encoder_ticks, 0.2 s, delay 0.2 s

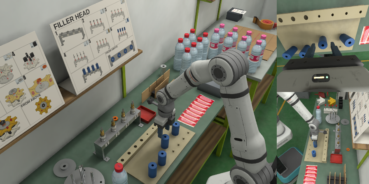R joints 66 21 122 0 37 -14, 235 -397 105, 0 0 -100, -79 -61 0, 53. Torso joints 523. Base. Camera 589 449 1084, -21 -75 -63, -96 27 -1
2801,2291,3434,2047,2465,1891,53,523,0,0,2048

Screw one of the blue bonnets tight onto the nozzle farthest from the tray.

2802,2285,3454,2047,2452,1890,53,523,0,0,2048
